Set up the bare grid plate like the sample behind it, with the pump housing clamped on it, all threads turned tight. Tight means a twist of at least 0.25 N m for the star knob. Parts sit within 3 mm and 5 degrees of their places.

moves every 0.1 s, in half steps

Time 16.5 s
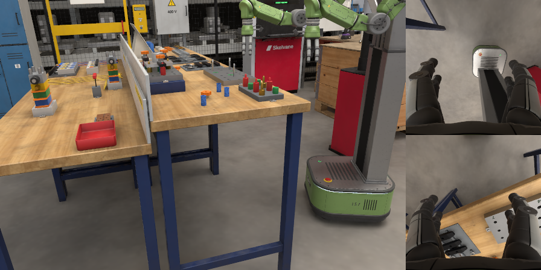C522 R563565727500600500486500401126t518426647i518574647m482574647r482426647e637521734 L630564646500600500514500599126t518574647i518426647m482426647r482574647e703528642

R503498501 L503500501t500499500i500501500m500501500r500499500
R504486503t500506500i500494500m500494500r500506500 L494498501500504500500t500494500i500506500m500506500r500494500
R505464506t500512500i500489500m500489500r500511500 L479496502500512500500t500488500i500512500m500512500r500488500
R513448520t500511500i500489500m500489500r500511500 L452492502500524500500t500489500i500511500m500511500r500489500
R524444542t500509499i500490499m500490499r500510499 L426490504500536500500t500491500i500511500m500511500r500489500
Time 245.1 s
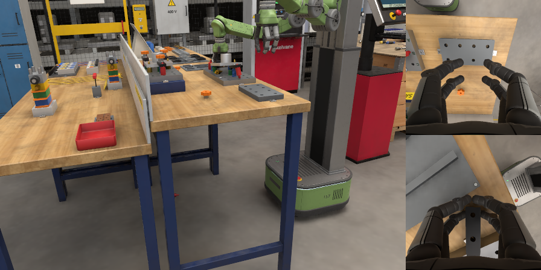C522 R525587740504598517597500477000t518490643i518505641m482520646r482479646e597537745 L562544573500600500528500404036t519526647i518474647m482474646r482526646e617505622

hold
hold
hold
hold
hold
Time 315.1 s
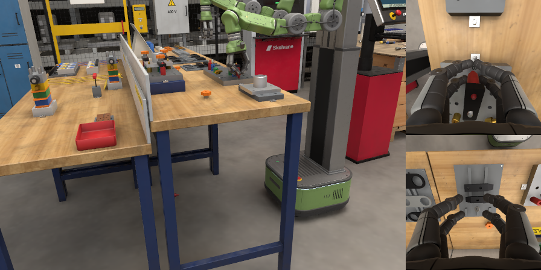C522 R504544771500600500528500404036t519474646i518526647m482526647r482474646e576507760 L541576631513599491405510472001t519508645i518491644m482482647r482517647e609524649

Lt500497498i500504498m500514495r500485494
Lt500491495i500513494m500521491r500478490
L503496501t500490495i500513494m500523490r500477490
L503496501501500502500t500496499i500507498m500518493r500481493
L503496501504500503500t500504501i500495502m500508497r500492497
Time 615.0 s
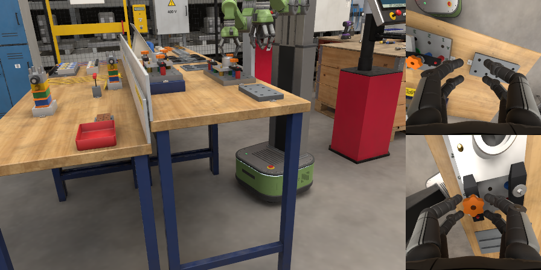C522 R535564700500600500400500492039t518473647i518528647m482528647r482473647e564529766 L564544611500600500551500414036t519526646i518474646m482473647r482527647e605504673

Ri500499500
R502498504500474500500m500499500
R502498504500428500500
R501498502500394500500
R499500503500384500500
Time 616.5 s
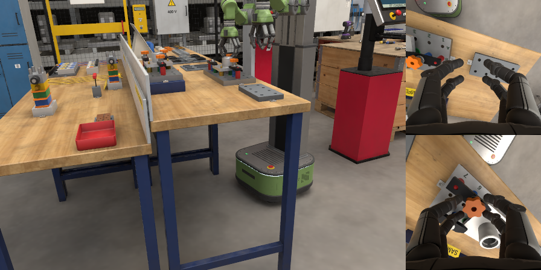C522 R535564700500600500591500459038t518473647i518527647m482526647r482473646e565517769 L564544611500600500551500414036t519526646i518474646m482473647r482527647e605504673

R501498502500382500500
R502500504500382500500e501494502
R500498504500382500500e500504500
R499498503500382500500e499504498
R501498502498382501500e500500500
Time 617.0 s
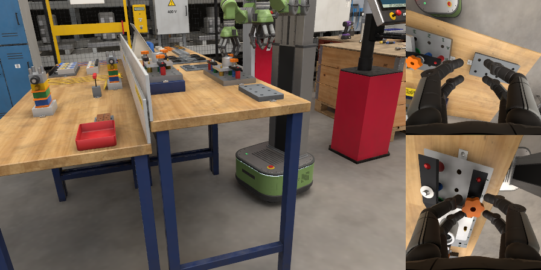C522 R535564700500600500579500561038t518473647i518527647m482526647r482473646e565516769 L564544611500600500551500414036t519526646i518474646m482473647r482527647e605504673

R501500502498382501500e500502500
R502498504500384500500
R502498504500382500500
R501498502500382500500t501506500i500494500m500495500r500505500
R501500502500382500500t501512500i500489500m500489500r500511500
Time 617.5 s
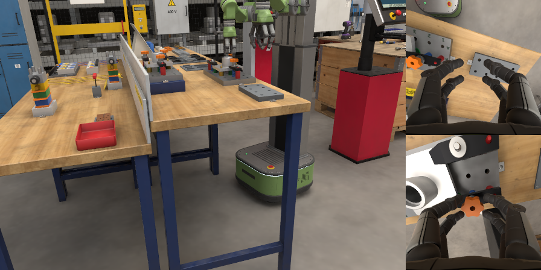C522 R535564700500600500482500598035t518475647i518526647m482525647r482474646e566513770 L564544611500600500551500414036t519526646i518474646m482473647r482527647e605504673

R499498503498408501500t500505499i500494499m500494499r500506499
R502498504498454501500t500513495i500480493m500480493r500520493
Rt500522488i500467482m500468483r500533483
R502498504t500529484i500462476m500462477r500539476
Rt499527485i500464477m500466478r500537478
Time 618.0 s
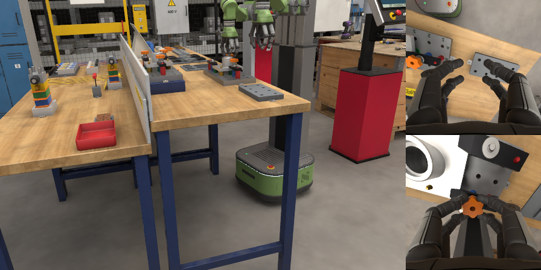C522 R535565700500600500443500582014t520485644i518514644m482513644r482484644e566511770 L564544611500600500551500414036t519526646i518474646m482473647r482527647e605504673

Rt499528485i500462476m500464477r500539476
Re495540489
hold
Rr500538477
R500496504500526500500
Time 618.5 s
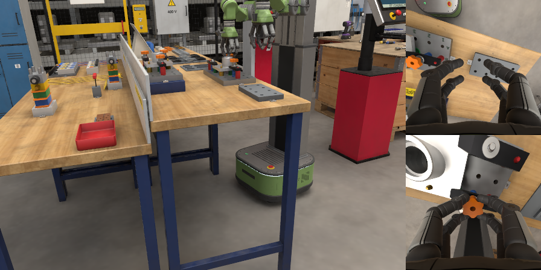C522 R535565700500600500445500583012t520486644i518514644m482513644r482485644e566511770 L564544611500600500551500414036t519526646i518474646m482473647r482527647e605504673

R500496504500572500500t498525486i500463477m500465478r500537477
R500496504500606500500
R499496503500616500500i500464478r500536478
R499496503500620500500
R500496504500618500500
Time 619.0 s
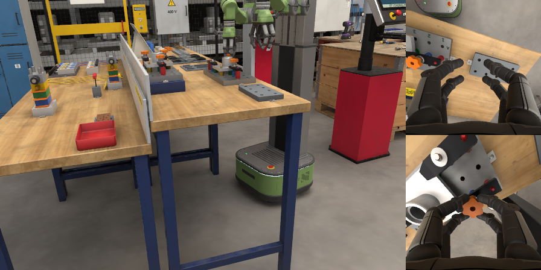C522 R535565700500600500538500592012t520486644i518514644m482513644r482485644e565516769 L564544611500600500551500414036t519526646i518474646m482473647r482527647e605504673

R499496503500618500500
R498496505500618500500
R498496505501618502500
R498496505501620502500
R498496505500620500500t498525487m500466479
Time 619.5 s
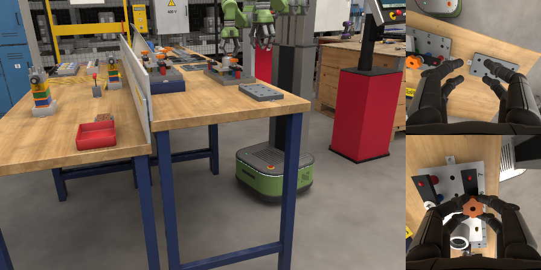C522 R535565699500600500600500509012t520486644i518514644m482513644r482485644e565522768 L564544611500600500551501414036t519526646i518474646m482473647r482527647e605504673

R498496505500618500500
R499496507500618500500e497504495
R499496507500618500500t499524487i500465479r500535479e499498498
R499496507500620500500t499523487m500467480r500534480e499498498
R499496507500618500500t499522488i500466480m500468481r500533481e499498498
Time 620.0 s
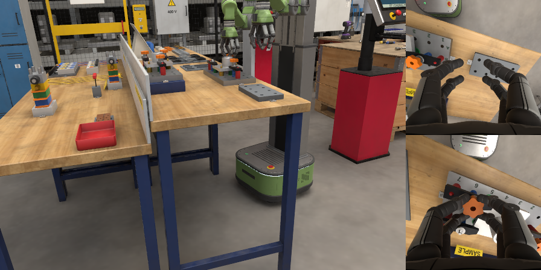C522 R535565699500600500553500416012t520487644i518515645m482513644r482486644e565525767 L564544611500600500551500414036t519526646i518474646m482473647r482527647e605504673

R501496506500618500500i500467481m500468482r500532482e499498498
R501496506500618500500t498521489m500469482e499498498
R501496506500620500500i500467482e499498498
R501496506500620500500e499498498
R501496506500618500500i500468482m500470483r500531483e499498498
